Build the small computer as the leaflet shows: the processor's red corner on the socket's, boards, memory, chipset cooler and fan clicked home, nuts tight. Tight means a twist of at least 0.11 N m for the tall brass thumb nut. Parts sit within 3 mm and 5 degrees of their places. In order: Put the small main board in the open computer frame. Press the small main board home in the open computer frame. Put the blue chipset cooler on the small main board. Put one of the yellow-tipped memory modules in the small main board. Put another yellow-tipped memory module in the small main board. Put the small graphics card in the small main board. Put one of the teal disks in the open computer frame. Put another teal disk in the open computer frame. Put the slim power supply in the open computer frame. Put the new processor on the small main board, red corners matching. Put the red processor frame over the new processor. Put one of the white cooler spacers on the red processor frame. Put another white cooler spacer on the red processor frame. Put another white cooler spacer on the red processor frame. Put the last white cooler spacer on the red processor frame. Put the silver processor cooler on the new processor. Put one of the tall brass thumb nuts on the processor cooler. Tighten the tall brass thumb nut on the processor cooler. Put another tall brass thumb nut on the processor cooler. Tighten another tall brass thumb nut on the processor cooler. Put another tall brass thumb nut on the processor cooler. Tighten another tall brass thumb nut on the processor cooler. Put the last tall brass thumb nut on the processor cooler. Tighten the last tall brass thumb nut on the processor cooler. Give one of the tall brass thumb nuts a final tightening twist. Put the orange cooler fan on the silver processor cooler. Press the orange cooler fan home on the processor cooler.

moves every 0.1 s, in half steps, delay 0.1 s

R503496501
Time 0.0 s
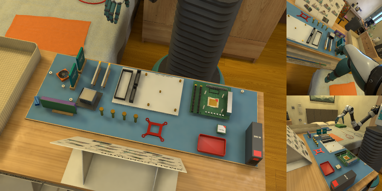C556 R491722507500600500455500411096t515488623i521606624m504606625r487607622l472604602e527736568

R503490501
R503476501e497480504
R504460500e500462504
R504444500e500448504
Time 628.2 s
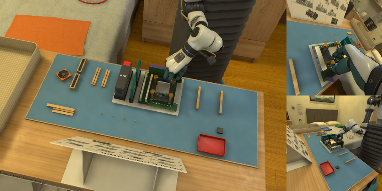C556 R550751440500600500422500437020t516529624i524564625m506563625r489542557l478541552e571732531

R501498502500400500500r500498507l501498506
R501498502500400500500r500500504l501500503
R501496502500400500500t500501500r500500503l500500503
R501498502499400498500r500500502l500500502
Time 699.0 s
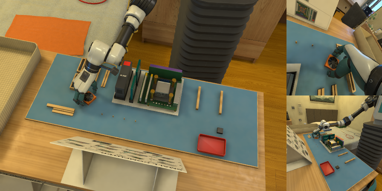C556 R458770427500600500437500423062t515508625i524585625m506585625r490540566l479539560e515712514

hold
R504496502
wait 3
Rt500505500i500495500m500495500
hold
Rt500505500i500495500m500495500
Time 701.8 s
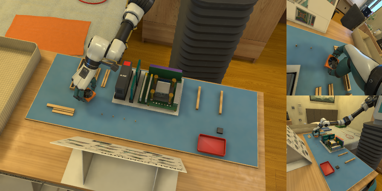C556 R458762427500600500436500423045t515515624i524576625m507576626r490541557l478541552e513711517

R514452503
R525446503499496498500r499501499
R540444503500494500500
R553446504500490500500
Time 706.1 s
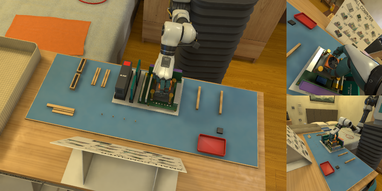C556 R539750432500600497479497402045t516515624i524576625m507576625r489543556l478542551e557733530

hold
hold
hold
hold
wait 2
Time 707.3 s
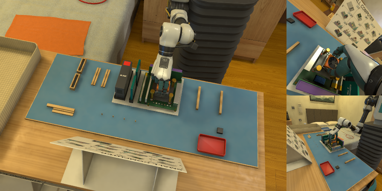C556 R538752433499600499480499402045t516515624i524576625m507576625r489543556l478542551e557732529

R501504502
R501506502
hold
R503496501
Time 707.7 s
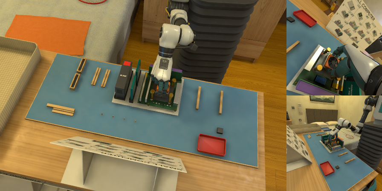C556 R538753433499600498480498402045t515515624i524576625m507576624r489543556l478542551e557733530

hold
R503498501
hold
hold
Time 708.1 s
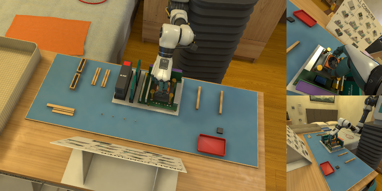C556 R538753433500600499480499402045t515515624i524576625m507576624r489543556l478542551e557733530

hold
Rt502512498m499494499
Rt501506500i499497500m500497500
Rt500499500i500501500m500501500
Rt500497500i500503500m500503500
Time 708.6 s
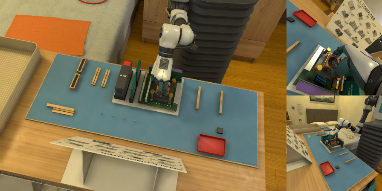C556 R538753433499600499480499402047t515515624i524576625m507577625r489543556l478542551e557733530

Rt500496500i500504500m500505500
Rt500495500i500507500m500505500r500498502l500499501
Rt500497500i500505500r500498506l501498505
Rt500499500r500499505l500499504
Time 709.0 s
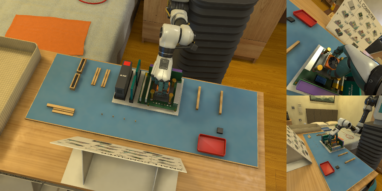C556 R538753433500600499480499402058t515510624i524583625m507582625r490541558l478541553e557733530

Rr500500503l501498504
Rr500500505l501498503
Rm500501501l501499503
R503484501
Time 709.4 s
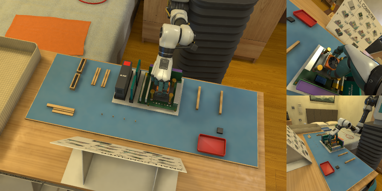C556 R538753433500600499480499402058t515510624i524584625m507583625r490540564l479538558e557733530

R503470501r500500502
R503466501l500500501
R501476502
R501486502
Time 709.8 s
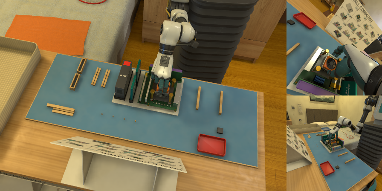C556 R538748433499600499480499402059t515510624i524584625m507584626r490540566l478539559e557732528

hold
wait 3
Rt500505500i500495500m499495500
hold
Rt500505500i500495500m500494500
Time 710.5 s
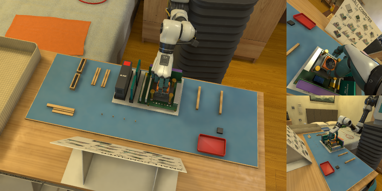C556 R538747433499600499480499402054t515512624i524581625m506581626r490540566l478539559e556732528

Rt500504500i500495500m500494500
Rt500504500i500495500m500494500
Rt500504500i500495500m500494500
Rt500504500i500495500m500494500
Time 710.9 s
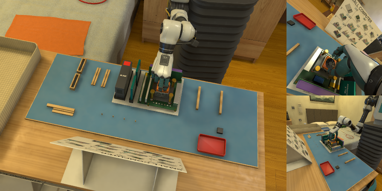C556 R538747433500600499480499402042t515517624i524575625m506574626r490540566l478539559e556732528

Rt500504500i500495500m500494500
Rt500504500i500495500m500494500
Rt500504500i500495500m500494500
Rt499505500i500495500m500494500
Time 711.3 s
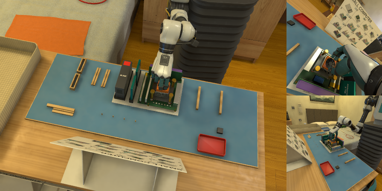C556 R538747433500600499480499402031t516522624i524569625m506566626r490540566l478539559e556732528

Rt499505500i500495500m500494500
Rt500505500i500495500m500494500
Rt500505500i500495500m500494500
Rt500505500i500494500m500494499
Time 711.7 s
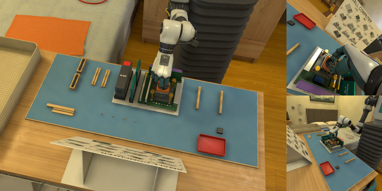C556 R538747433500600499480499402018t515528625i524562626m506559626r490540566l478539559e556732528

Rt500505500i500494500m500494499
Rt500505500i500494500m500495500
Rt500505500i500494500
Rt500506500i500494500m500498500
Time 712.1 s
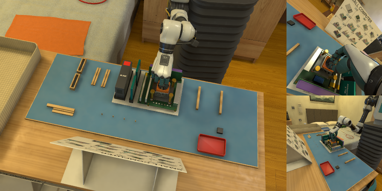C556 R538747433499600499480499402005t515534625i524555626m506552626r490540566l478539559e556732528

Rt500506500
Rt500506500
R503500505503500501500t500504499
R504504507t501512495i498494497m500494497r500500498l501501499
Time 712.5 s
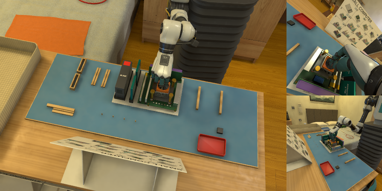C556 R538747433499600499480499402000t515540625i524551626m506551626r490540566l478539559e557732528

R503502505502498499500t502522490i497489495m499490494r500500497l501501498
Rt503528486i496486493m498486492l501501497
Rt502519492i497491496m499491495r500500497
Rt501508496i498496498m499496498r500500497l501500498
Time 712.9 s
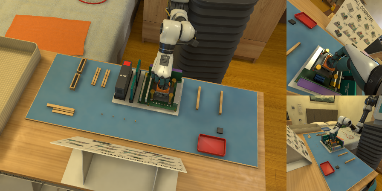C556 R538748434500600500480500402000t516545623i525549625m507548624r490540563l479540557e556732528

Rt500499500i499500500m498501500r500500497l500500498
R503500501m498501500r500500497l500500498
R503506501i500499500r500501497l500500498
R503508501t500501499r500501499l500501499
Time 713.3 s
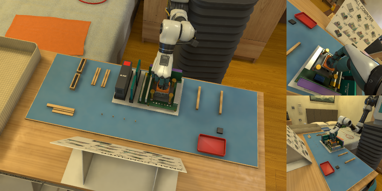C556 R538749434500600500480500402000t515542623i524551625m505550625r490540560l479540554e556732528

R503508501r500501500
R502510503l500500501
R502514503m500499500r500500501
R502518503
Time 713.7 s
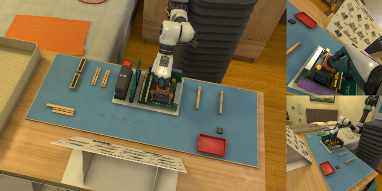C556 R538749433500600499480499402000t515541623i524549625m505550625r490541560l478540554e556732529

R502522503
R502526503t501504499i499499499m500499499
R502530503t503521492i497491496m499491495
R503534505t506535481i495484492m499484490r500501499
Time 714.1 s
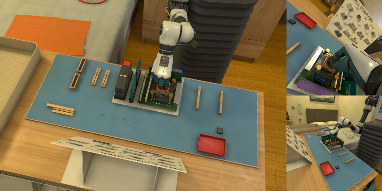C556 R538750433500600498480498402000t515542623i524549625m504548624r490541560l478540555e556732529

R501500497500500500500t507540476i494480489m499482488r500501498l500501498
Rt507536477r500501497l501501498
Ri494480489m499484489l501501498
R503500501r500501498l500501498
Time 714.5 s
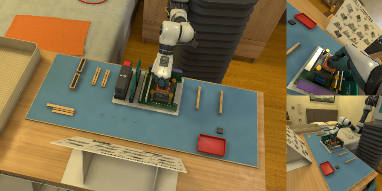C556 R538750432500600497480497402000t516548622i523549625m506546623r490542558l479541553e556732529

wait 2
Rt504527484i495484492m499488492
R503496501t503523486i496486493m499490493r499501498l500500499
R503484501t502517490i497490495m499493496l500501498
R503472501t501514491i499489495m499494497r500501498
